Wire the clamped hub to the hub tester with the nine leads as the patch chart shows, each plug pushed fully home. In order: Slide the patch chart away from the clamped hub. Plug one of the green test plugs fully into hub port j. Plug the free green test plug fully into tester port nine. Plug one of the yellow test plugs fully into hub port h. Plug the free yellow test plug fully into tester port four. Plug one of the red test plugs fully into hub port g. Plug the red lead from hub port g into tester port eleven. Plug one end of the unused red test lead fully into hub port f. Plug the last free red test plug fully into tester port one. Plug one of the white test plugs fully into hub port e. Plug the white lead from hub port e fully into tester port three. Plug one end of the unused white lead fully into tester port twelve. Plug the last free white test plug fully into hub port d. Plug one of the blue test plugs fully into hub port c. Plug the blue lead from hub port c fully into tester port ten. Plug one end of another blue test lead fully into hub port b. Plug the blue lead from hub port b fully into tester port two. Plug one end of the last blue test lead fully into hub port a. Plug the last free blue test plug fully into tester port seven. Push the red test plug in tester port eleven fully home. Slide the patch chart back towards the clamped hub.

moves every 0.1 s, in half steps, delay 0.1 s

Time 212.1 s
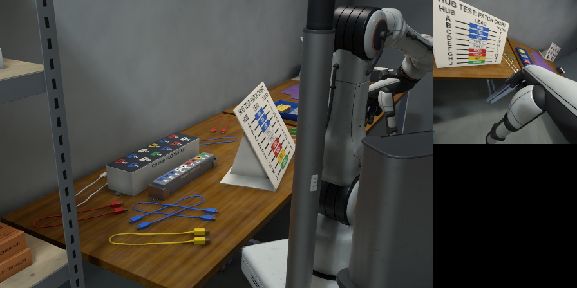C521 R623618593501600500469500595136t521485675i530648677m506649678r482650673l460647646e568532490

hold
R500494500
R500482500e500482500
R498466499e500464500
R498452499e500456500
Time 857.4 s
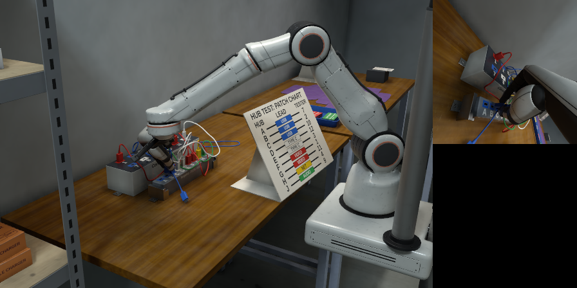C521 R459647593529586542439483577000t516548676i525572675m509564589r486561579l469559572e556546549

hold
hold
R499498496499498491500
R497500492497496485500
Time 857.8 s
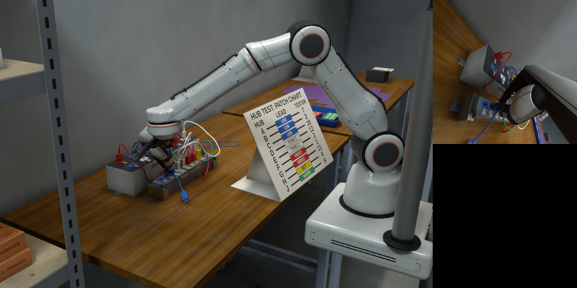C521 R459647593530586542439484577000t516548676i525572675m509564589r486561579l469559572e555546549

R498504494498496487500
R502504499499498496500
R505504504
R507502507
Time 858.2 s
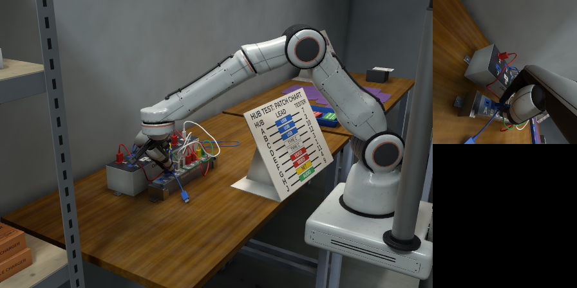C521 R459648592535584542436489576000t516548676i525572675m509564589r486561579l469559572e553548549

R507502507502500499500
R506504506505500497500
R502506499513500491500
R496508491523500487500
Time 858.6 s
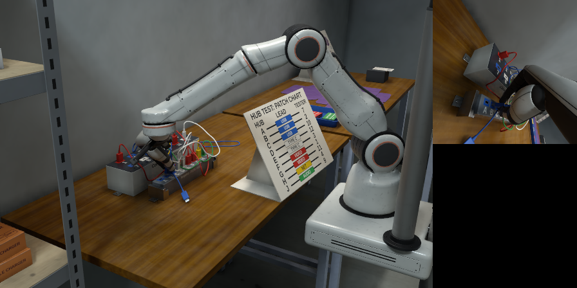C521 R459648593536582544436488576000t516547676i525571675m509564589r486561579l469559572e552549548

R494508487523500487500t507520494i501492497
R497510488518500488500
hold
R503506498503500498500
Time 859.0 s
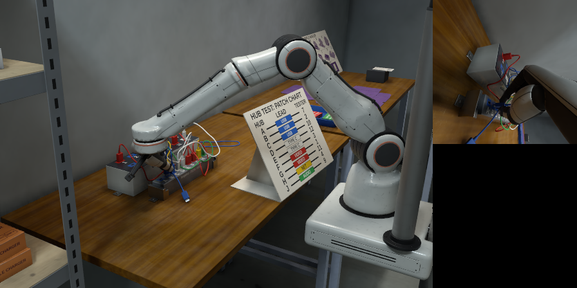C521 R458649591543572555434483573000t515550676i524574676m509564589r486561579l469559572e546555544

Rt508516496
hold
R504504502
R504504502498500501500
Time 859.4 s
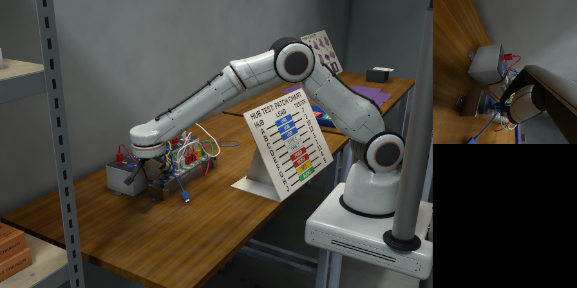C521 R458649591543571555434483573000t515550676i524574676m509564590r486561579l469559572e546555544

R506502501490502507500
R508498502481506515500
R509496506473508520500
R510498508466506525500
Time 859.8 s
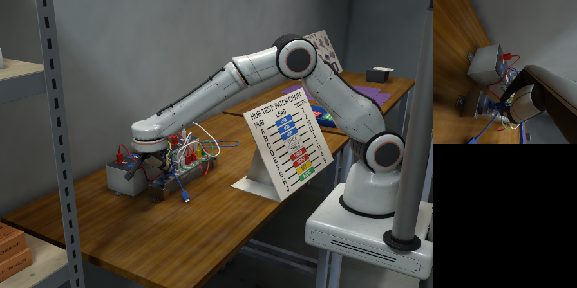C521 R458649591539579548437485576000t515551676i524575676m509564590r486561579l469559572e550551547

R510498508464506526500
R508496509466508525500t508517495i502488495
R507496507469508523500
R507496507475506521500
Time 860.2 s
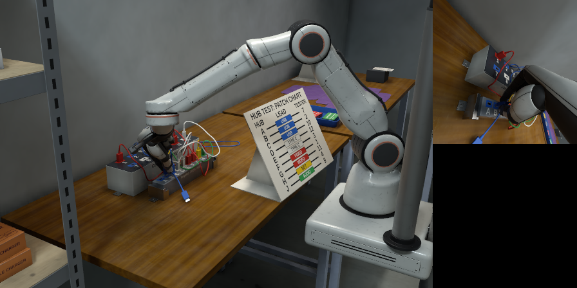C521 R459649591525594524443494582000t517551676i524576677m509564590r486561579l469559572e559543552

R505498504484502513500
hold
hold
hold
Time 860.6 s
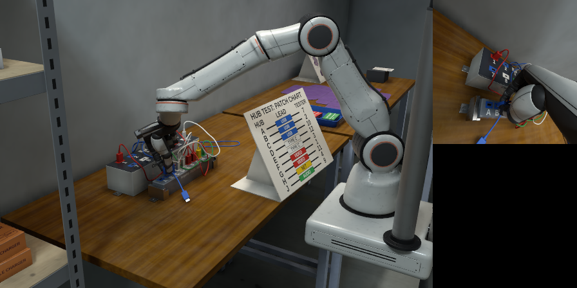C521 R459649591519597515445498583000t517551676i524576677m509564590r486561579l469559572e562541554

hold
hold
hold
hold
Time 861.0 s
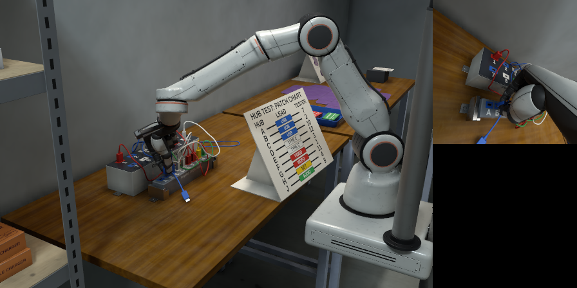C521 R459649591519597515445498583000t518551676i524576677m509564590r486561579l469559572e562541554

hold
hold
hold
hold
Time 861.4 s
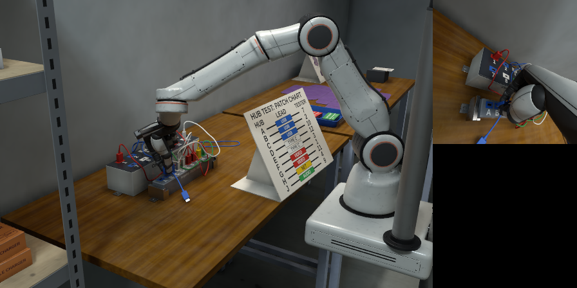C521 R459649591519597515445498583000t518551676i524576677m509564590r486561579l469559572e562541554

hold
hold
hold
hold
hold
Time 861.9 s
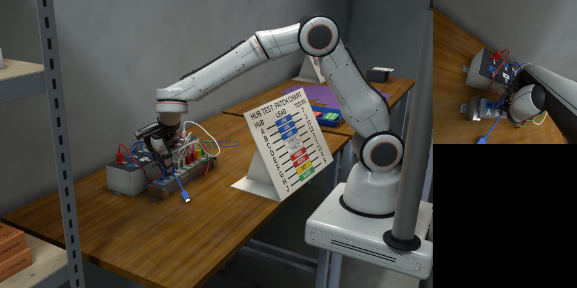C521 R459649591519597515445498583000t518551676i524576677m509564590r486561579l469559572e562541554

hold
hold
hold
hold
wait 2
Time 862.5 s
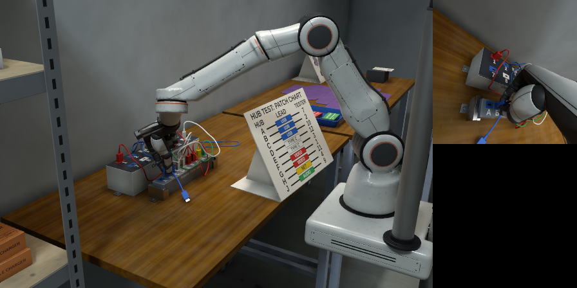C521 R459649591519597515445498583000t518551676i524576677m509564590r486561579l469559572e562541554

hold
hold
hold
hold
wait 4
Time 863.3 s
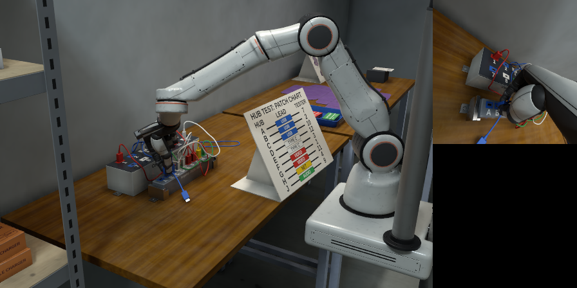C521 R459649591519597515445498583000t518551676i524576677m509564590r486561579l469559572e562541554

hold
hold
hold
hold
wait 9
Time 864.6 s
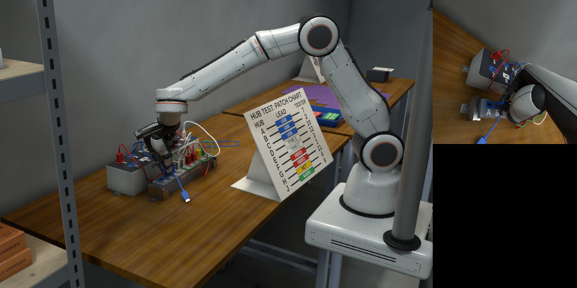C521 R459649591519597515445498583000t518551676i524576677m509564590r486561579l469559572e562541554

hold
hold
hold
hold
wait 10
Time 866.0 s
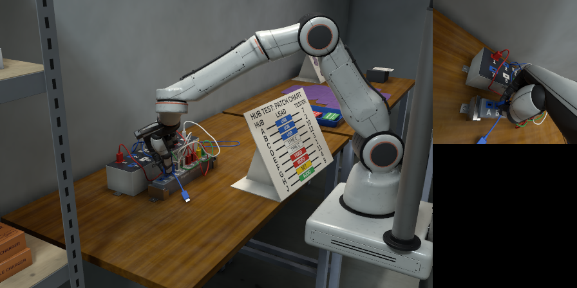C521 R459649591519597515445498583000t519551676i524576677m509564590r486561579l469559572e562541554

hold
hold
hold
hold
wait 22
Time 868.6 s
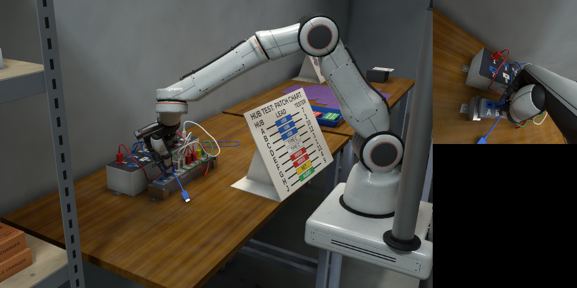C521 R459649591519597515445498583000t519551676i524576677m509564590r486561579l469559572e562541554

hold
hold
hold
hold
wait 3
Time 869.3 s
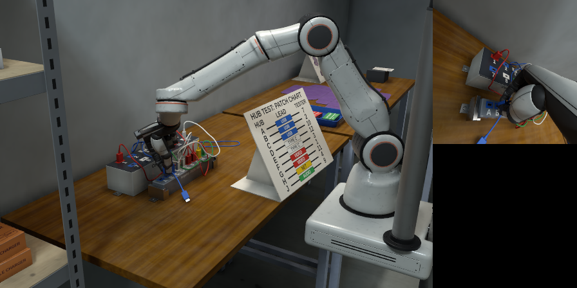C521 R459649591519597515445498583000t519551676i524576677m509564590r486561579l469559572e562541554

hold
hold
hold
hold
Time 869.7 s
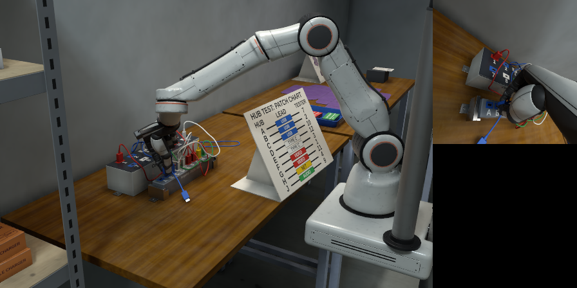C521 R459649591519597515445498583000t519551676i524576677m509564590r486561579l469559572e562541554

hold
hold
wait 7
R504498499504492502500
R505498497509482503500
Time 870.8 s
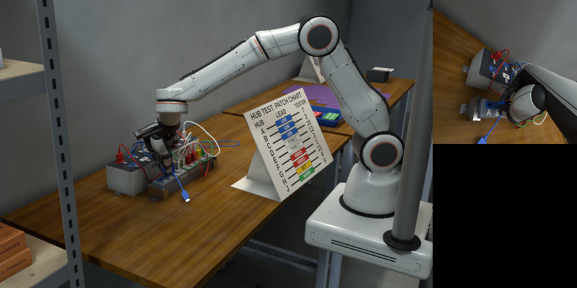C521 R459649592518597517443497582000t519551676i524576677m509564590r486561579l469559572e563541554

R507496496511478505500
R506496494512476507500
R505498497509480506500
R505498497508484504500
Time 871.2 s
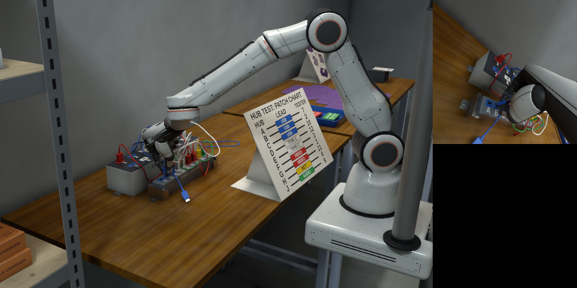C521 R459649591511596527430488571000t519551676i524576677m509564590r486561579l469559572e568538552

R504500499
hold
R503502501
hold
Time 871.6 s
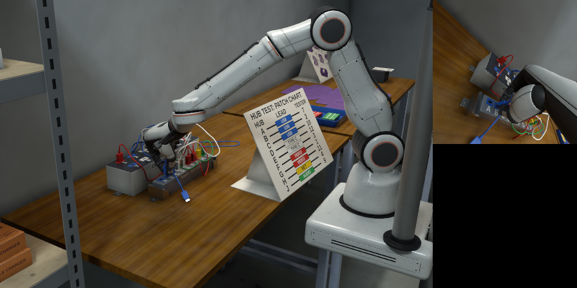C521 R459649591509595529428486568000t519551676i524576677m509564590r486561579l469559572e569537552

R501502502
hold
hold
R504502502500494500500t504520493i502483493
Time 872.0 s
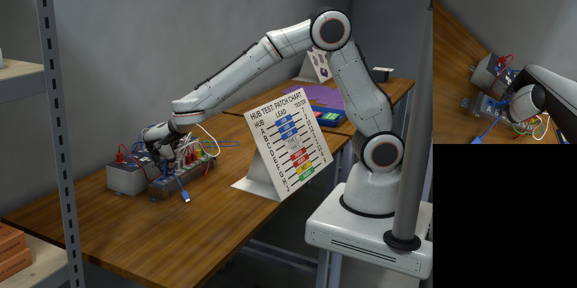C521 R459650590509595529428486568000t519551676i524576677m509564590r486561579l469559572e569537552

R506504501500490500500t506531488i505473488r500500501
R506504501t506533487i505471487
R504506502499496503500r500501500
R504506502
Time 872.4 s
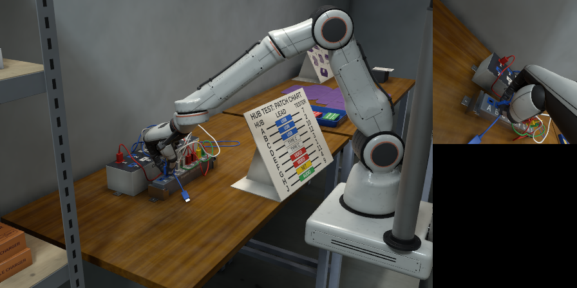C521 R459650590507595530425486564000t518552676i525576677m509564589r486561580l469559572e570537553

R506506501t507533487i504470486
R504508499
R504510499
R504510502
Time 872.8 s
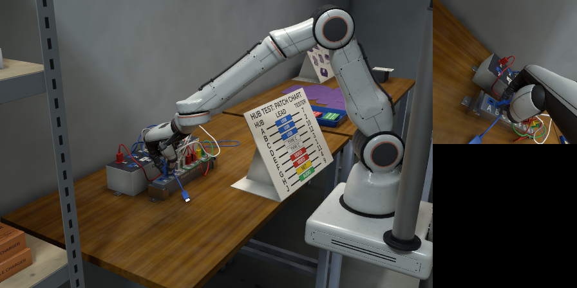C521 R459650590506595530424485564000t518553676i525576677m509564589r486561580l469559572e571536553

Ri505468485
hold
hold
R507510503501504502500
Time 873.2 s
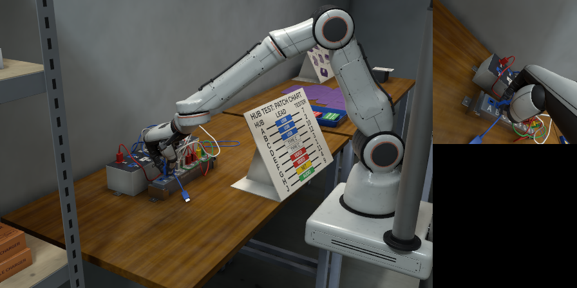C521 R459650590506595530424485564000t517553676i523576677m509564589r486561580l469559572e570537553

R507508503502508503500
R507508503502510506500
R507508503502510506500
R508508502501508504500
